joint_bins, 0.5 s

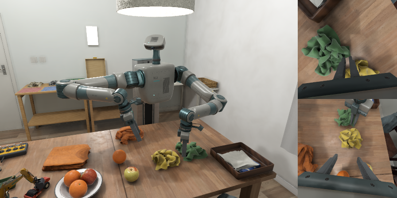R joints 119 89 -121 136 96 -67 -20, 408 -357 179, 16 34 -93, 91 -41 0, 80. L joints 71 2 -86 89 72 -93 129, 534 -111 39, -1 1 -100, 69 -73 -1, 14. Torso joints 665. Base. Camera 1235 -797 712, -81 50 -32, 52 85 0

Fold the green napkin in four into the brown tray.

128 128 128 128 128 128 128 159 124 130 125 128 124 131 127 57 128 128 128 128
